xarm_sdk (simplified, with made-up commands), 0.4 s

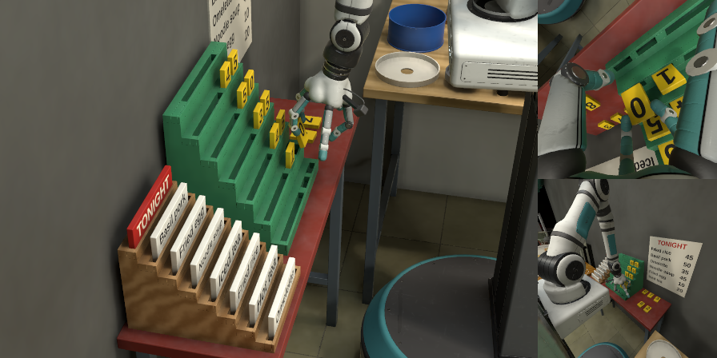R 438 92 130, 27 0 -96, 96 -9 27, 68, tips 0 -40 146, 112 -37 130, 27 34 147, -26 33 147, -110 -36 132. Base. Camera 287 1773 1191, 12 -81 -58, -99 -14 -1
arm.set_servo_cartesian([438.1, 91.7, 129.6, 164.3, -1.2, 84.7])
arm.set_gripper_position(365)
arm.move_thumb(0.0, -40.4, 146.3)
arm.move_index(112.2, -36.6, 129.8)
arm.move_middle(26.5, 33.7, 146.6)
arm.move_ring(-26.3, 33.4, 146.7)
arm.move_little(-110.0, -36.0, 131.8)
base.move(0.0, 0.0, 0.0)

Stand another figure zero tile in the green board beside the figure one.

arm.set_servo_cartesian([444.2, 97.8, 125.3, 160.2, -0.8, 84.8])
arm.set_gripper_position(286)
arm.move_thumb(0.0, -40.7, 146.4)
arm.move_index(113.5, -36.4, 128.4)
arm.move_middle(20.4, 32.9, 146.8)
arm.move_ring(-20.0, 32.9, 146.1)
arm.move_little(-113.4, -36.9, 128.9)
base.move(0.0, -0.1, 0.0)
